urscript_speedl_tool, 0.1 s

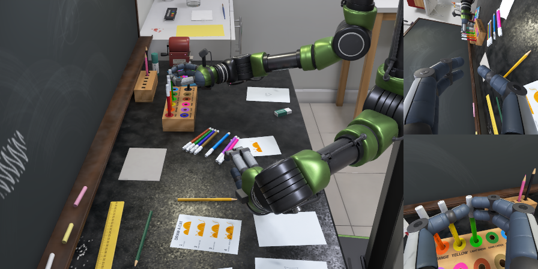R -111 602 1298, -98 5 18, 18 2 98, 3, tips 0 -11 129, 12 10 130, -12 11 130. L 62 577 782, -33 15 93, 12 99 -12, 22, tips 0 20 146, 12 -19 147, -12 -18 146. Base. Camera 734, -1 54 84, 100 2 0

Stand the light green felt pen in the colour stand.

speedl(in_tool([0.000, 0.000, 0.000, 0.00, 0.00, 0.00]), a=5) # right
rq_move(255) # right
set_thumb([0.000, 0.000, 0.000]) # right
set_index([0.000, 0.017, 0.006]) # right
set_middle([0.000, 0.000, 0.000]) # right
speedl(in_tool([0.000, 0.000, 0.000, 0.00, 0.00, 0.00]), a=5) # left
rq_move(211) # left
set_thumb([0.000, 0.000, 0.000]) # left
set_index([0.000, 0.000, 0.000]) # left
set_middle([0.000, 0.000, 0.000]) # left
set_base([0.000, 0.000, 0.00])
